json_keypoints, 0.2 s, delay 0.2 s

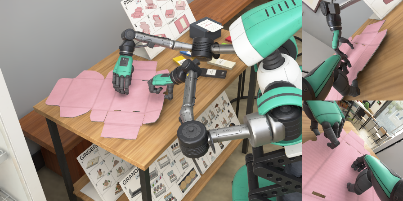R 699 -153 17, 3 1 -100, 10 99 1, 48, tips 10 15 123, 19 79 125, 4 77 125, -12 79 122, -28 81 109. L 562 -98 19, 25 4 -97, -89 40 -22, 28, tips 17 -17 107, 16 -75 107, 6 -44 74, -10 -40 66, -21 -39 60. Base. Camera 372 1216 1040, 13 -78 -62, -99 -12 -6
{"right": {"points": [696.0, -154.3, 136.6, 695.4, -187.2, 16.3, 702.6, -119.4, 17.0], "thumb": [9.8, 14.8, 123.1], "index": [19.1, 79.3, 124.7], "middle": [4.0, 76.7, 124.9], "ring": [-12.3, 78.8, 121.6], "little": [-27.9, 81.1, 109.2]}, "left": {"points": [531.6, -102.9, 134.7, 540.5, -88.7, 13.5, 582.9, -107.7, 23.7], "thumb": [17.0, -16.7, 106.7], "index": [16.4, -75.2, 107.4], "middle": [6.3, -43.5, 74.4], "ring": [-9.7, -39.8, 66.2], "little": [-20.9, -39.0, 59.7]}, "base": [0.0, 0.0, 0.000]}

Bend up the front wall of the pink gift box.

{"right": {"points": [699.1, -155.2, 111.3, 696.4, -181.2, -8.8, 701.7, -128.3, -8.6], "thumb": [15.1, 20.0, 123.4], "index": [20.8, 76.7, 125.3], "middle": [4.1, 76.8, 125.1], "ring": [-12.3, 78.6, 121.6], "little": [-27.8, 80.9, 109.2]}, "left": {"points": [547.9, -103.1, 148.4, 560.6, -90.4, 28.2, 595.3, -105.8, 36.5], "thumb": [15.0, -25.5, 103.3], "index": [16.3, -74.9, 107.6], "middle": [6.3, -43.6, 75.0], "ring": [-9.8, -39.7, 66.2], "little": [-20.6, -39.0, 59.8]}, "base": [0.1, -0.1, 0.000]}
